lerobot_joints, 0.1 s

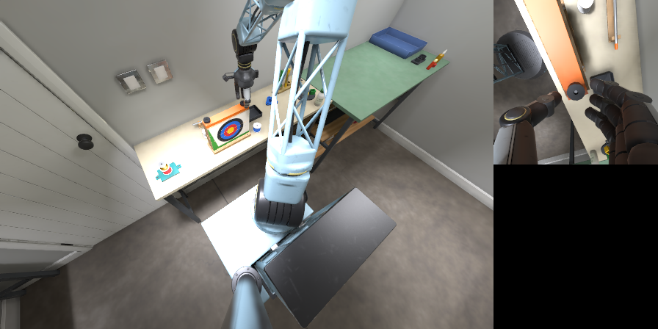R joints 44 22 22 111 -11 48 9, 601 -261 270, 2 -1 -100, 91 -41 3, 51, tips 0 -38 176, 30 33 177, 0 36 178, -30 30 177. Torso joints 680. Base. Camera -6 164 864, 40 -29 -87, -59 -81 0
{"j1.pos": 44.1, "j2.pos": 22.4, "j3.pos": 22.4, "j4.pos": 110.6, "j5.pos": -11.4, "j6.pos": 47.6, "j7.pos": 8.5, "grip.pos": 33, "thumb_x.pos": 0.0, "thumb_y.pos": -38.2, "thumb_z.pos": 175.6, "index_x.pos": 30.3, "index_y.pos": 33.3, "index_z.pos": 177.4, "middle_x.pos": 0.0, "middle_y.pos": 36.0, "middle_z.pos": 178.2, "ring_x.pos": -30.3, "ring_y.pos": 30.0, "ring_z.pos": 177.4, "t1.pos": 680.1, "forward.pos": 0.0, "left.pos": 0.0, "turn_left.pos": 0.0}

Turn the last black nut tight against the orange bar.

{"j1.pos": 46.0, "j2.pos": 20.1, "j3.pos": 24.6, "j4.pos": 108.7, "j5.pos": -10.6, "j6.pos": 51.7, "j7.pos": 8.0, "grip.pos": 32, "thumb_x.pos": 0.0, "thumb_y.pos": -36.4, "thumb_z.pos": 176.0, "index_x.pos": 30.3, "index_y.pos": 34.8, "index_z.pos": 177.9, "middle_x.pos": 0.0, "middle_y.pos": 34.1, "middle_z.pos": 178.3, "ring_x.pos": -30.3, "ring_y.pos": 32.3, "ring_z.pos": 177.7, "t1.pos": 680.5, "forward.pos": 0.0, "left.pos": 0.0, "turn_left.pos": 0.0}
